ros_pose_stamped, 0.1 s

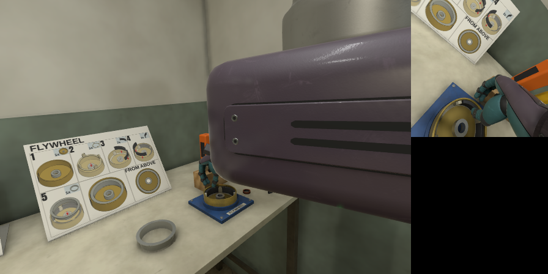R 466 -270 66, 5 -4 -100, 99 -15 5, 21, tips 15 28 125, 23 65 126, 7 65 126, -10 40 62, -21 39 57. Base. Camera 56 274 374, 60 -78 -20, -80 -60 -7
pose: {position: {x: 0.4662, y: -0.2701, z: 0.0658}, orientation: {x: 0.757, y: 0.653, z: 0.004, w: 0.031}}
gripper: {position: 0.0213}
thumb: {thumb_x: 0.0151, thumb_y: 0.0284, thumb_z: 0.1245}
index: {index_x: 0.0232, index_y: 0.0646, index_z: 0.1256}
middle: {middle_x: 0.0067, middle_y: 0.0647, middle_z: 0.1256}
ring: {ring_x: -0.0103, ring_y: 0.0404, ring_z: 0.0621}
little: {little_x: -0.0214, little_y: 0.0393, little_z: 0.0567}
base: {forward: 0.0000, left: 0.0000, turn_left: 0.000}

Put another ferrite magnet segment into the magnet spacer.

pose: {position: {x: 0.4658, y: -0.2703, z: 0.0751}, orientation: {x: 0.757, y: 0.653, z: 0.004, w: 0.032}}
gripper: {position: 0.0276}
thumb: {thumb_x: 0.0150, thumb_y: 0.0253, thumb_z: 0.1245}
index: {index_x: 0.0232, index_y: 0.0684, index_z: 0.1254}
middle: {middle_x: 0.0067, middle_y: 0.0677, middle_z: 0.1253}
ring: {ring_x: -0.0104, ring_y: 0.0404, ring_z: 0.0641}
little: {little_x: -0.0214, little_y: 0.0393, little_z: 0.0587}
base: {forward: 0.0001, left: -0.0001, turn_left: 0.000}
